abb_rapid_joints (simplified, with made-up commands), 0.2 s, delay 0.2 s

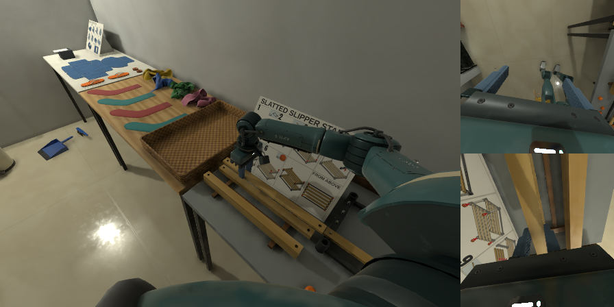R joints 58 44 -69 79 -112 82 12, 517 -293 886, 1 1 -100, -34 94 0, 27. L joints 117 68 -102 112 -76 98 -136, 400 319 1153, 0 0 -100, 0 -100 0, 110. Torso joints 483. Base. Camera 105 -36 1417, 67 -32 -67, -43 -90 0
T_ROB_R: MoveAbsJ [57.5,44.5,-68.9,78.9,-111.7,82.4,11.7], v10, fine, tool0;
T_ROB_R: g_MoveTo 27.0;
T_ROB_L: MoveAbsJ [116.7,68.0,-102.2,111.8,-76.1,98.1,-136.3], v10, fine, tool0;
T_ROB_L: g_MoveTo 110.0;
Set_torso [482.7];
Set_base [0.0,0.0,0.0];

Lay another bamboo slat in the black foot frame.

T_ROB_R: MoveAbsJ [51.6,63.1,-66.8,100.1,-108.1,81.0,14.6], v500, fine, tool0;
T_ROB_R: g_MoveTo 16.1;
Set_base [0.0,0.1,0.0];
